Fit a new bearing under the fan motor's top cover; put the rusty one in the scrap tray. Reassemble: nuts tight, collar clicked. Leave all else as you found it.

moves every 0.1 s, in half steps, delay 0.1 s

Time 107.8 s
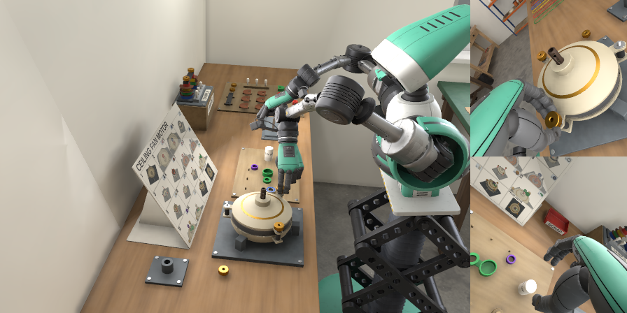C531 R541693622500600500401500510056t515511624i524582625m507582626r490540566l479539560e623649683 L542705543500600500496500600019t516472624i523436626m506439625r490457556l478459551e565613503

L500500500500542500500i500499500m500498500
L500500497500562500500t500501500i500498500m500498500
L501498498500588500500t500502500i500498500m500497500
L503498500498604499500t499506500i500494500m500491500r500501502l500501502
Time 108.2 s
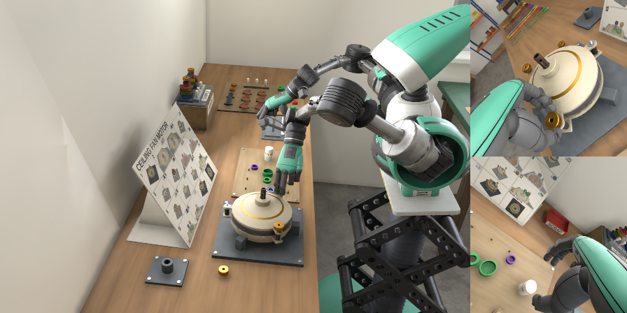C531 R541693622500600500401500510056t515511624i524582625m507582626r490540566l479539560e623649683 L541705543500600500534500594024t516474625i523434626m506436625r490457556l478459551e566613499

L503500497498608499500m500493500r500502506l501502505
L501500496500608500500t499502500i500497500r500501505l500501504e529484422
L501500498501610498500r500501503e528506398
L502500501500612497500r500500502l500500502e519560359
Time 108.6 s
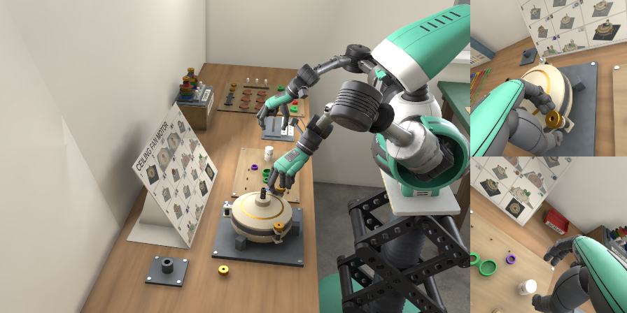C531 R541693622500600500401500510056t515511624i524582625m507582626r490540566l479539560e623649683 L542705542500600500592500540035t515479625i523429626m506429625r490459561l478460555e570609486

L500500500501610498500e525602343
L498500496503604500500r500500502e544592364
L498500496500598500500r500500502l500500502
L498502499498592499500
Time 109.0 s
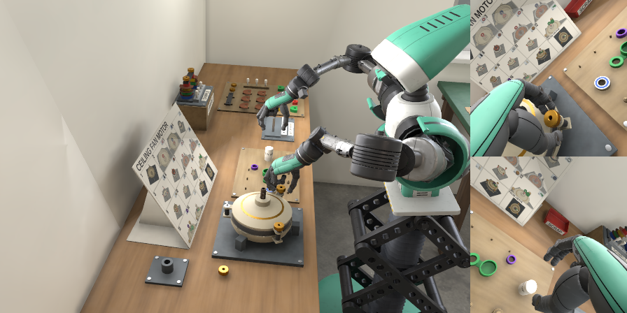C531 R541693622500600500401500510056t515511624i524582625m507582626r490540566l479539560e623649683 L542705542500600499592499462034t515478625i523429626m506429625r490459563l478460557e577624457

L497500500501582498500r500500502
L497500500501572498500l501500501
L496500499501566498500e506518487
L496500499501568498500r500501501e495544488
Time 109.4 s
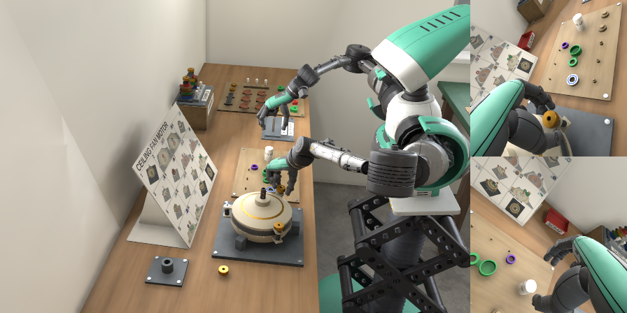C531 R541693622500600500401500510056t515511624i524582625m507582626r490540566l479539560e623649683 L542705542500600499555499417034t515478625i523429626m506429625r490459565l479460559e583628448

L499500502501572498500e485564490
L499498502501574498500e479566500
L500500500501586498500e466564519
L500500503501602498500
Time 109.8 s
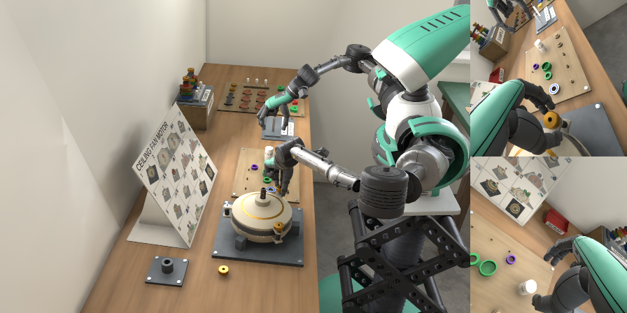C531 R541694622500600500401500510056t515511624i524582625m507582626r490540566l479539560e623649683 L541705542500600499505499400034t515478625i523429626m506429625r490460566l479460559e581639447

L499496504501610498500
L500502503500610500500
L500498503500610500500e442508579
L499498502500612500500
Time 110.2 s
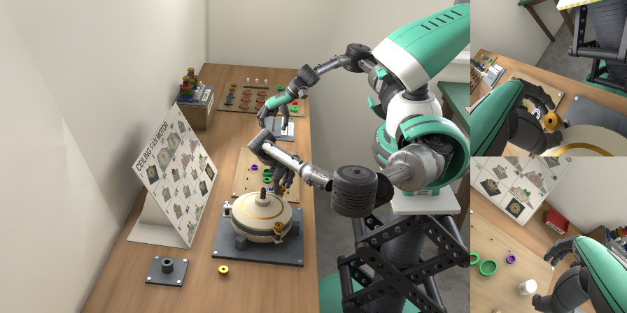C531 R541693622500600500401500510056t515511624i524582625m507582626r490540566l479539560e623649683 L541705542500600500432500427034t515478625i523429626m506429625r490460566l479460559e569647458

L499500502499612502500e454492589
L499498502499610502500e463478591
L500498500497610500500
L501498498496610502500e479482574
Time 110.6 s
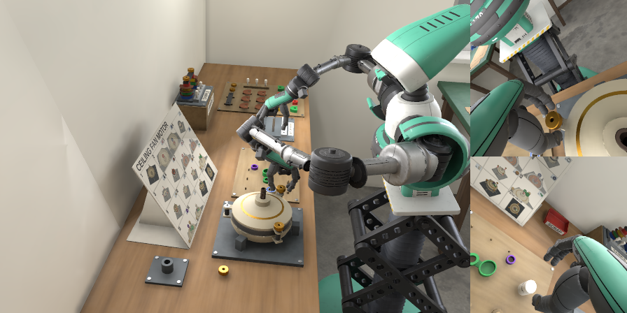C531 R541693622500600500401500510056t515511624i524582625m507582626r490540566l479539560e623649683 L541705543501600501400501501034t515478625i523429626m506429625r490460566l479460559e559646476

L500500500497612503500e489458566
L498500499497610503500e498442556
L498498496497578500500
L500498497497534500500
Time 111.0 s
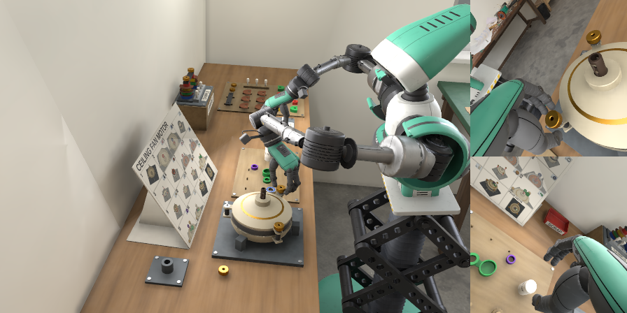C531 R541693622500600500401500510056t515511624i524582625m507582626r490540566l479539560e623649683 L542705543500600501430500572034t515478625i523429626m506429625r490460566l479460559e557639490

hold
L498500499
hold
hold
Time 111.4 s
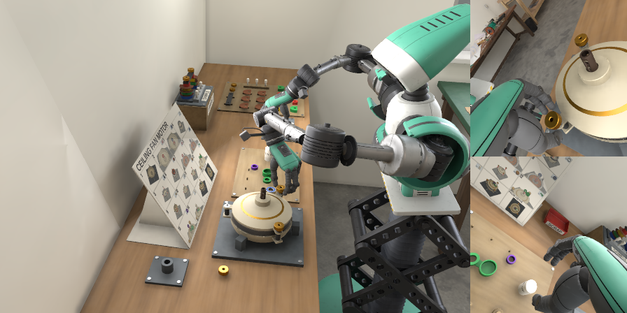C531 R541693622500600500401500510056t515511624i524582625m507582626r490540566l479539560e623649683 L541705543501600500436501577034t515478625i523429626m506429625r490460566l479460559e557638491

Lt500495500i500505500m500504500
L500498500502498501500t500494500i500506500m500505500
Lt500494500i500507500m500505500
L500500500500496500500t500494500i500507500m500505500
L502500501500494500500t500495500i500502500m500505500
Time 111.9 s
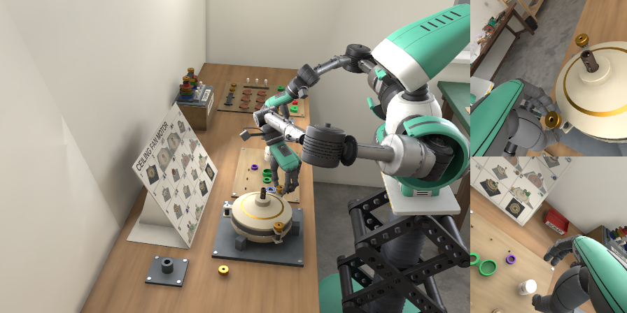C531 R541693622500600500401500510056t515511624i524582625m507582626r490540566l479539560e623649683 L541705543500600500435500576024t515473625i523434626m506433626r490460566l479460559e557638491

L502500501500486500500t500500499i500501499m500506500
L500500497500448500500m500503500e502502486
L500502497502408501500t500490497i499508498m500503498r500500499
L500500497502388501500t502482496i499511498m500505497r500500497l500500498e509508445
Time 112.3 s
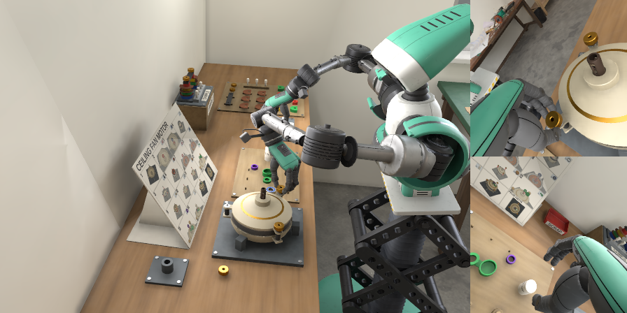C531 R541693622500600500401500510056t515511624i524582625m507582626r490540566l479539560e623649683 L542705543500600500422500563021t515473625i524435626m506438626r490460566l479460559e557638490

L500500497500384500500t503477494i499512497m500508496
L501500496500382500500r500500497l501500497e524502421
L504500495502382501500t506478493r500500497
L504500495502384501500r500500497l501500498e546496405
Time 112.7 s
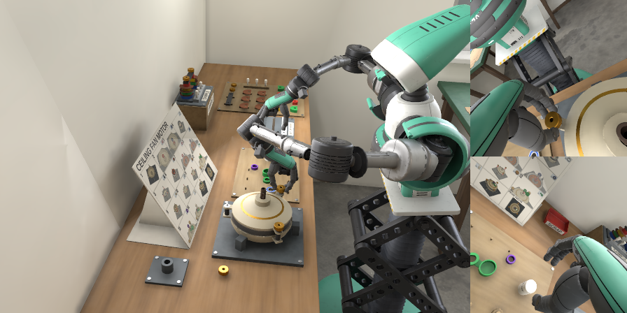C531 R541693622500600500401500510056t515511624i524582625m507582626r490540566l479539560e623649683 L541705543500600499401499484018t512471624i525438626m506438625r490460563l479460557e560639476

L504500495502384501500r500500497l500500498
L505500497502384501500e561488412
L507500495502386501500t508479493r500500497l500500498
L508500496503394500500e560476441
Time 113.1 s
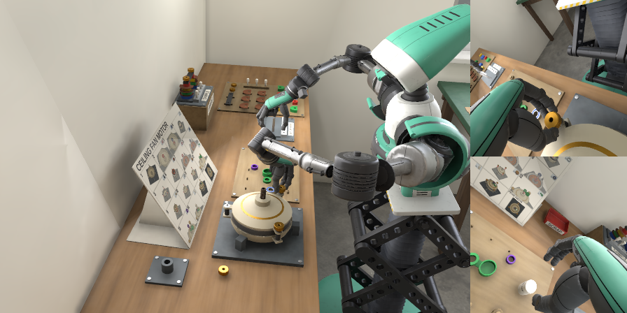C531 R541694622500600500401500510056t515511624i524582625m507582626r490540566l479539560e623649683 L541705543499600499448499415018t512471624i525438626m507438625r491460560l479460554e571638458

L508502496503404500500t509479493i497511496m499509496r499499498l500499498e552464460
L508502496500414500500e539458478
L508500499500424500500
L508500499500432500500t508480494i498514496r500498499l500499499e518470497
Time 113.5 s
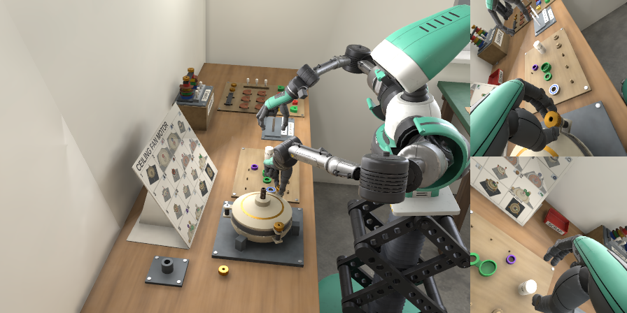C531 R541694622500600500401500510056t515511624i524582625m507582626r490540566l479539560e623650683 L540705542500600500518500402018t514470624i524436626m506437625r490460557l479459552e581631449

L510502501499436502500e507500495
L510502501499432502500e498528490
L509500502502424501500e487544494
L507500504502418501500e470548511
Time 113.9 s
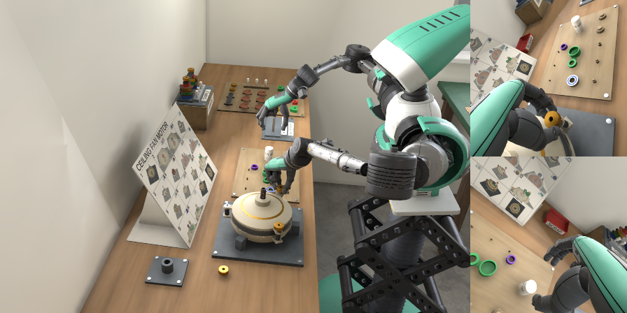C531 R541694622500600500401500510056t515511624i524582625m507582626r490540566l479539560e623649683 L541705542500600500563499422018t514470624i524436626m506437625r490458556l478458551e583630448

Re500502500 L506500505499406502500e449530538
L506498505499392502500e430504571
L505498507500386503500e425486596
L504498508500384503500e428476614
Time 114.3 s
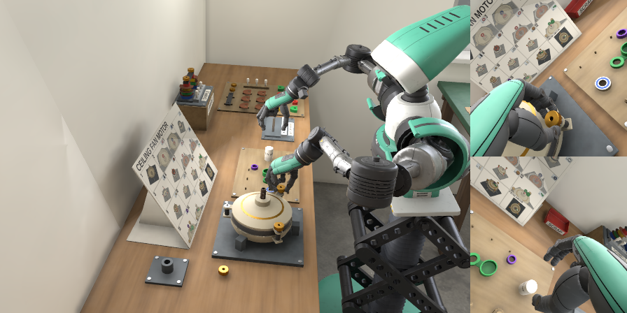C531 R541694622500600500401500510056t515511624i524582625m507582626r490540566l479539560e623650683 L541705542501600500598499481018t516470624i524435626m506437625r490458556l478458551e574636454

L502498507499384502500e439480616
L500498506499384502500e454484610
Re500498500 L500498506499386502500e474466606
L499500504499386502500e492444603
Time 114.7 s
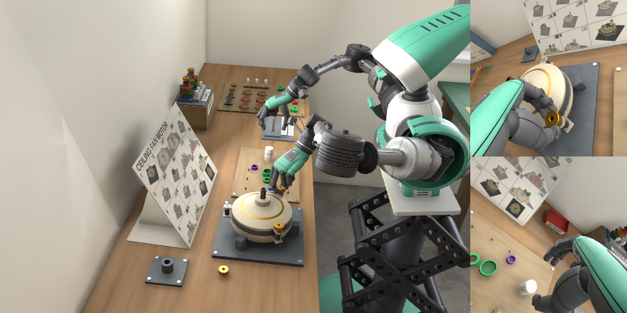C531 R541693622500600500401500510056t515511624i524582625m507582626r490540566l479539560e623649683 L542705542501600501579499562018t516470624i524436626m506438625r490458556l478458551e562632477

L497498503499398502500e503446583
L499498502497414500500e507460563
L500500500498426499500e528430576
L498500499500450500500t504480494i498515495m500507497r500499499e534430568
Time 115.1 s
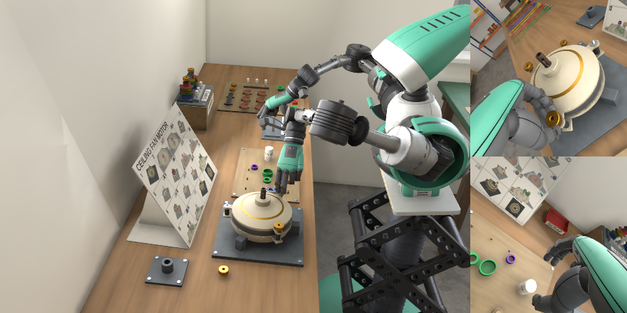C531 R541693622500600500401500510056t515511624i524582625m507582626r490540566l479539560e623649683 L542705543500600500516500599018t517470625i524436626m506438625r490458556l478458551e561622494

hold
L497500497500496500500
hold
Lt502483495i498513496m500505498
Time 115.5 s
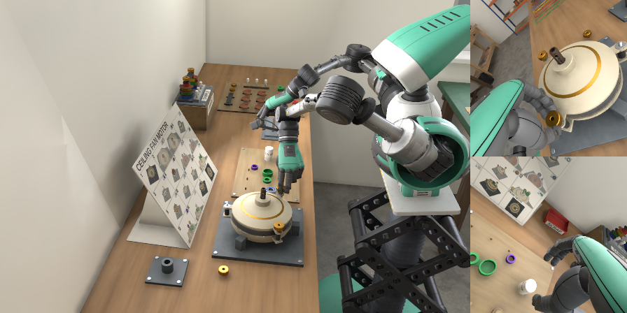C531 R541693622500600500401500510056t515511624i524582625m507582626r490540566l479539560e623649683 L542705543500600500494500600018t517471625i524436626m506439625r490457556l478458551e565613503

L497500500500508500500t501492498i499505499m500502499
L498500499500518500500t501500500i500499500m500499500
L498500499500534500500t500501500i500499500m500499500e496506483
L498500499498550499500t500501500i500498500m500498500
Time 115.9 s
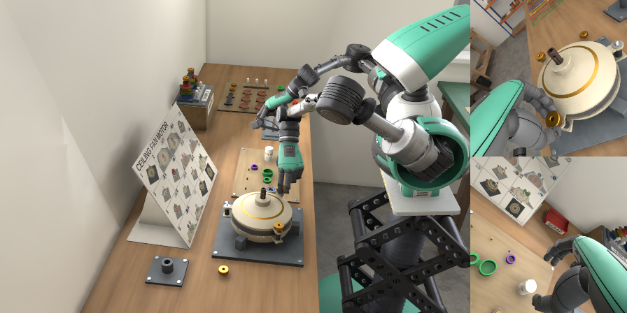C531 R541693622500600500401500510056t515511624i524582625m507582626r490540566l479539560e623649683 L542705543500600500499500600020t517472625i524435626m506438625r490457556l478458551e566613502

L498500499498572499500t500502500i500498500m500498500
L501500498500594500500t500504500i500495500m500495500r500500501
L503498497500606500500t499507499i500494499m500491500r500501502l501502503e525474442
L503498497500610500500t499504499i499496499m500493500r500502506l501502506
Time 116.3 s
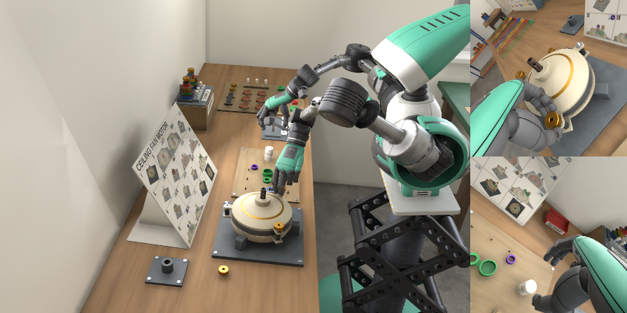C531 R541693622500600500401500510056t515511624i524582625m507582626r490540566l479539560e623649683 L542705543500600500550500587026t517474625i525432626m506435625r490457556l478458551e567611495

L501500498498610499500m500497500r500501504
L500500500500610497500t499499500r500501506l500501502e521528385
L502498501501610498500r500501505l500500502e520576352
L501500498503608500500i500501500r500501503e532600350
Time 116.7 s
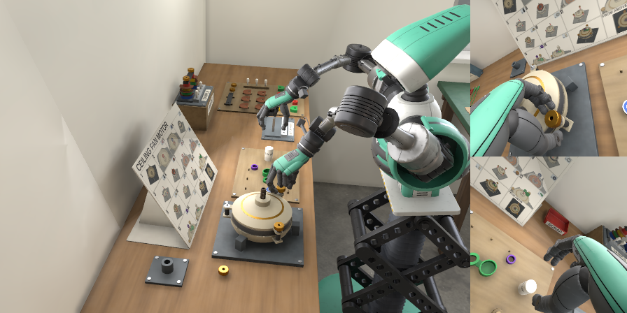C531 R541693622500600500401500510056t515511624i524582625m507582626r490540566l479539560e623649683 L542705543501600499598499522035t516478624i524428625m506428625r490459562l479461557e572611476

L497502495500602500500r500500502l500500502
L495502496500596500500l500500502
L497500500501588498500
L497500500501578498500
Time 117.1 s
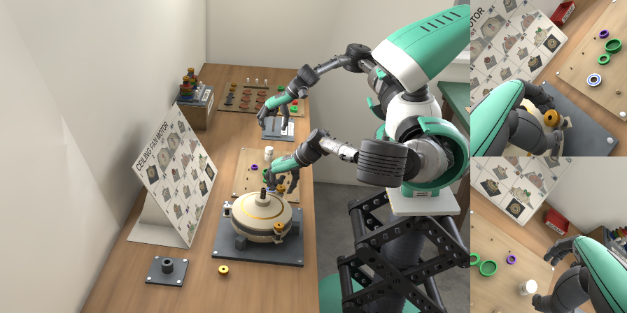C531 R541693622500600500401500510056t515511624i524582625m507582626r490540566l479539560e623649683 L542705542500600499585499448034t515478624i524429625m506429625r490460566l479461559e580626452

L497500497501572498500
L496498499500570497500e499536486
L496498502501570498500e489564485
L499500502501572498500e480568496
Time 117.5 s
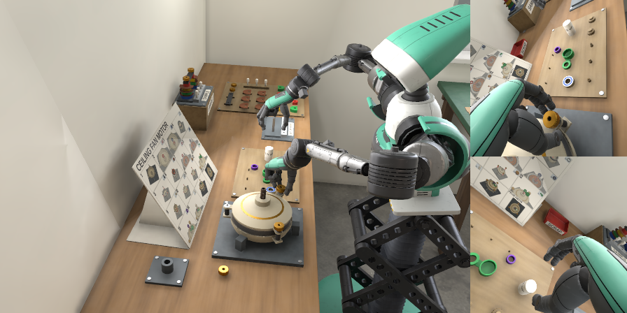C531 R541693622500600500401500510056t515511624i524582625m507582626r490540566l479539560e623649683 L541705542500600499544499410033t515478624i524429625m506429625r490460566l478461559e583630447

Re500506500 L499500502500580500500e472564508
L500500503500594500500
L500498503501606498500
L500500503501610498500
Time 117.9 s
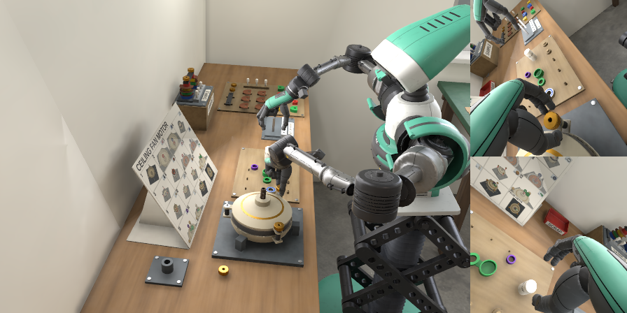C531 R541693622500600500401500510056t515511624i524582625m507582626r490540566l479539560e623650683 L541705542500600499486499401033t515478624i524429625m506429625r490460566l478461559e577643449

L500500503501612498500
L499500502500612500500
L499500502499610502500e451500587
L502500501497610500500e458482590
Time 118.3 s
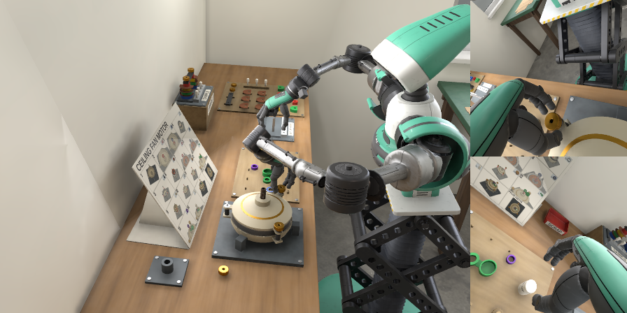C531 R541693622500600500401500510056t515511624i524582625m507582626r490540566l479539560e623650683 L541705543500600501418501443033t515478624i524429625m506429625r490460566l478461559e565648464

L500498500497612500500
L500498500496612502500e477484577
L500500500497610503500e485464571
L498498499497610503500e494442563
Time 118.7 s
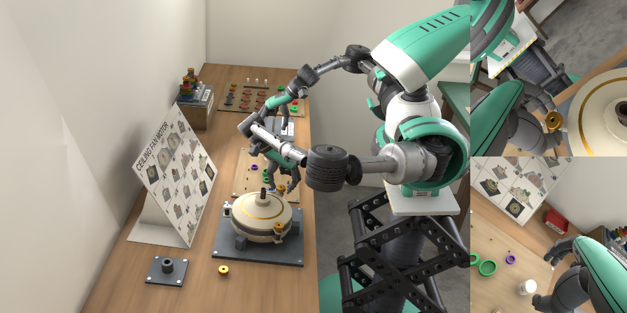C531 R541693622500600500401500510056t515511624i524582625m507582626r490540566l479539560e623650683 L542705543501600501402501521033t515478624i524429625m506429625r490460566l478461559e557646482

L498498496497598500500e499452548
L498498499497556500500
L500500497499518502500
L498500499
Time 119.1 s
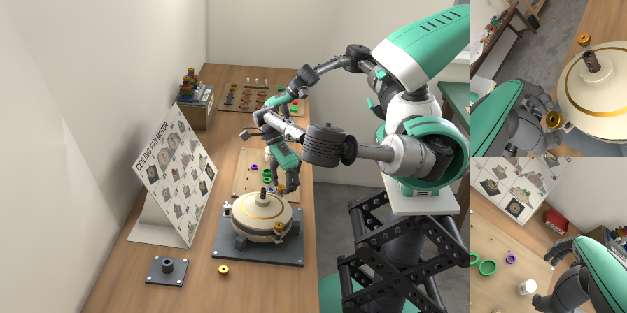C531 R541693622500600500401500510056t515511624i524582625m507582626r490540566l479539560e623650683 L542705543501600500435500576033t515478624i524429625m506429625r490460566l478461559e557637491

hold
Lt500496500i500504500m501503500
L500500500500498500500t500495500i500505500m501504500
Li500505500m500504500
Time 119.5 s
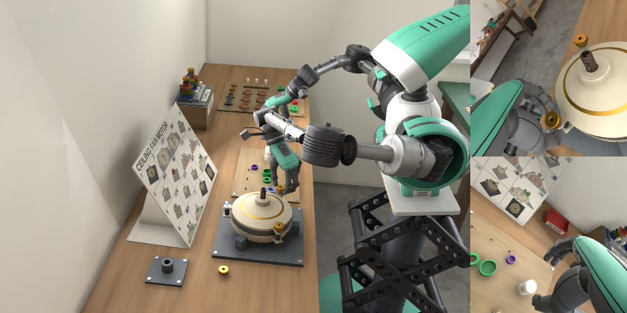C531 R541693622500600500401500510056t515511624i524582625m507582626r490540566l479539560e623650683 L541705543500600500436500577032t515477624i524430625m506429625r490460566l478461559e557637491

L501500498500498500500t499496500i500505500m500504500
L501500498500496500500t499496500i500501500m500504500
L500500500500494500500t500501500i500499500m500504500
L500500500500478500500m500504500
